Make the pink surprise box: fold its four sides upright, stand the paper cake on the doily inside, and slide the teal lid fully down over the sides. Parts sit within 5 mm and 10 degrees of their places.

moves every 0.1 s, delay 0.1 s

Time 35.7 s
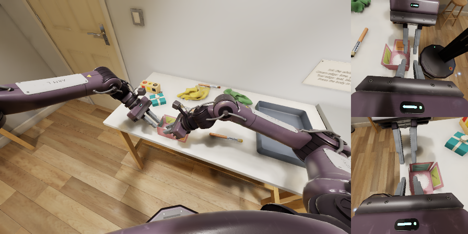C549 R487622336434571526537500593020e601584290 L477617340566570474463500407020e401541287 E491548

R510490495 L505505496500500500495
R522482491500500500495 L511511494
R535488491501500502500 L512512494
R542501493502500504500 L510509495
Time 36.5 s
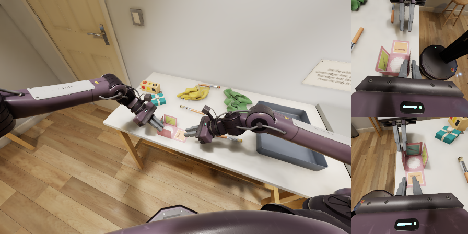C549 R513626331428563529537500593011e622568266 L482622338566571474463500407010e402544288 E491548

R512526496502500505497
R506518497502500504500 L499500499500500500497
R502510498501500502497 L500499499
hold
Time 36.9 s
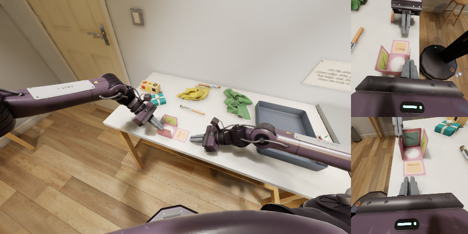C549 R517634330424557530537500593000e623567262 L482622338566571474463500407001e402544288 E491548

hold
hold
L499488499
L499477499
L499475498
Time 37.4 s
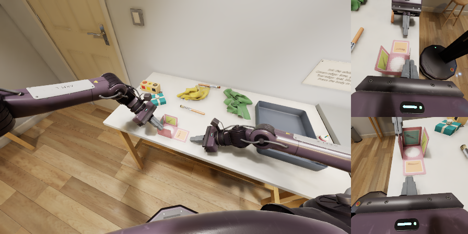C549 R517635330424557530537500593000e623567262 L482621338566571474463500407001e402543288 E491548

R499499499 L499480498
R493499502 L499488499
R487499504
R485499505
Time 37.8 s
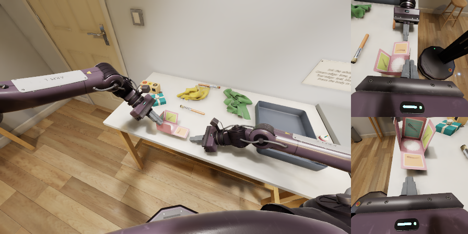C549 R515634331424557530537500593000e622570264 L482612338566571474463500407001e401539287 E491548

R488498504
R493493501 L500505498
R498489499 L500510498
R498487499 L499513499
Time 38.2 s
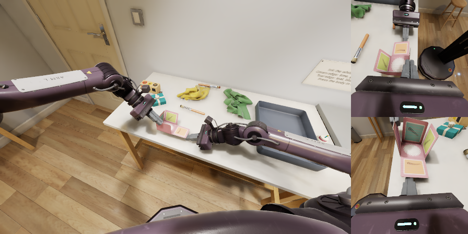C549 R511633333424558530537500593000e621573266 L482613338566571474463500407001e401539287 E491548

R495488501 L499514499
R490491503e495504509 L499515499
R484493505 L499513499
R480496507 L499509499
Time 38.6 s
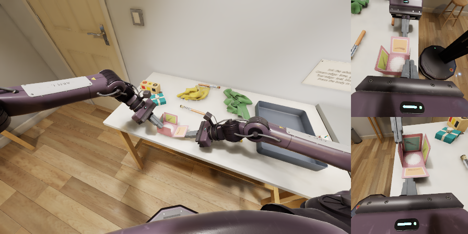C549 R508629334424558530537500593000e619574269 L482621338566571474463500407001e402543288 E491548

R477500507 L500506499
R478503507 L500502499
R479505507
R479505506
